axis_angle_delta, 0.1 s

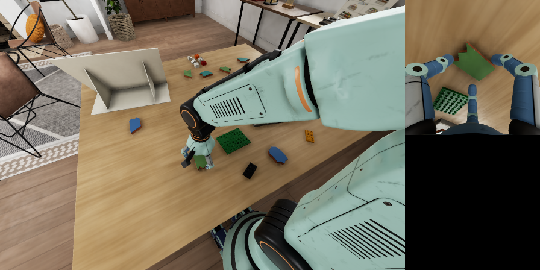R 291 76 37, 0 -1 -100, 100 8 0, 76, tips 0 -46 146, 40 23 147, -40 23 146. Base. Head -26 54. Camera 73 178 522, 52 -26 -81, -44 -90 0

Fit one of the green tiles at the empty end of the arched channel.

position: 0.0 0.0 -1.5; rotation: 0.26 -0.66 0.71 0.1; gripper: 7.6; thumb: 0.0 0.0 0.0; index: 0.0 0.0 0.0; middle: 0.0 0.0 0.0
base: 0.0 0.0 0.0
